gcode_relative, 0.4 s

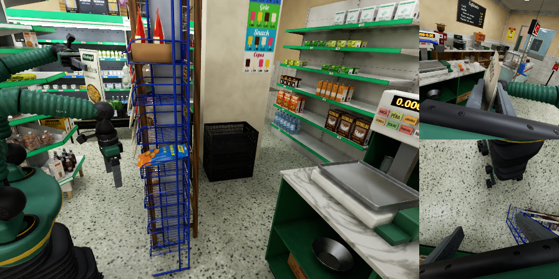R 385 -232 231, 0 0 -100, 0 100 0, 110. L 409 3 615, 25 -95 -17, -97 -26 0, 23. Base. Camera 241 -997 715, 57 71 -41, 79 -61 4

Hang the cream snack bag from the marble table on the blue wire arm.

T1 G91 G1 X-0.2 Y0.1 Z0.1
T2 G91 G1 X-0.3 Y0.1 Z0.1 A0.0 B0.0 C0.0 S0.0
M100 (base) 18.1 38.3 1.8
